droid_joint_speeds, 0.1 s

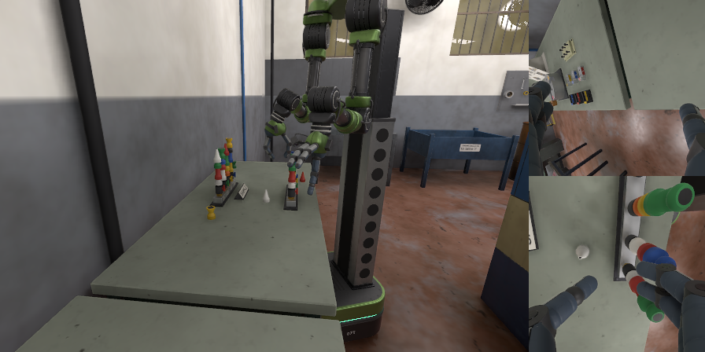R joints -53 4 105 -27 -92 -122, 357 93 211, -15 3 -99, -97 17 15, 40, tips 0 -29 146, 12 28 147, -12 28 147. L joints 43 -6 116 0 -105 0, 405 524 242, 52 49 -70, -51 -47 -72, 126, tips 0 75 145, 12 -74 147, -12 -74 147. Torso joints 800. Base. Camera 661 1187 462, -20 -93 -29, -98 21 0

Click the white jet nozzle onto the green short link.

[0.16, 0.20, -0.95, 0.01, 0.74, 0.19, 0.69, 0.000, 0.000, 0.000, 0.000, 0.000, 0.000, 0.000, 0.000, 0.000, 0.01, -0.01, 0.01, 0.00, 0.00, -0.01, 0.00, 0.000, 0.000, 0.000, 0.000, 0.000, 0.000, 0.000, 0.000, 0.000, 0.000, 0.000, 0.000, 0.00]
